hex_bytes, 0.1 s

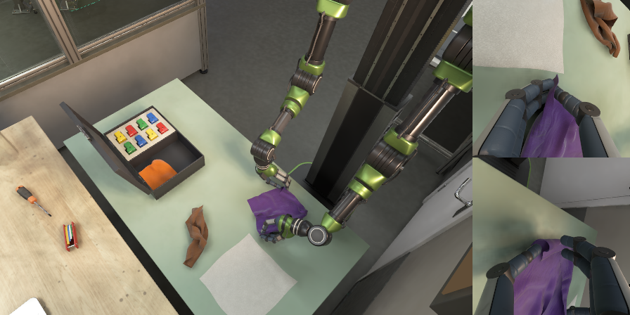R 238 1199 652, 67 68 -28, 63 -73 -27, 29, tips 0 -24 146, 12 23 147, -12 23 146. L 150 1200 436, -62 79 3, -52 -44 73, 0, tips 0 6 147, 12 -4 148, -12 -5 148. Base. Camera 2084, 2 83 55, 100 -3 0

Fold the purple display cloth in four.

80483083A800800800C45800800800800800800800800800800800800800800800FFA800800800800800800800800800800800800
